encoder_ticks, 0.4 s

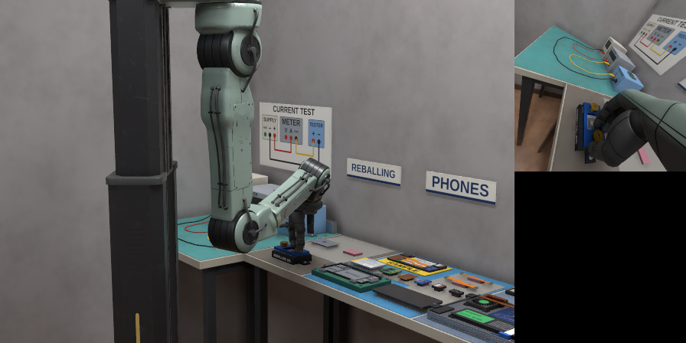R joints -53 -4 116 26 -83 -40, 246 395 50, -1 2 -100, -12 99 2, 28, tips 20 33 148, 31 80 150, 8 79 150, -14 48 80. Torso joints 684. Base. Camera 185 -1596 578, -3 99 -16, 100 3 -1
1441,2000,3363,2339,1107,1595,28,20,33,148,31,80,150,8,79,150,-14,48,80,684,0,0,2048

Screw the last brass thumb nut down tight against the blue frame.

1483,2102,3248,2480,918,1266,28,20,33,148,31,79,150,8,80,150,-14,49,79,684,0,0,2048
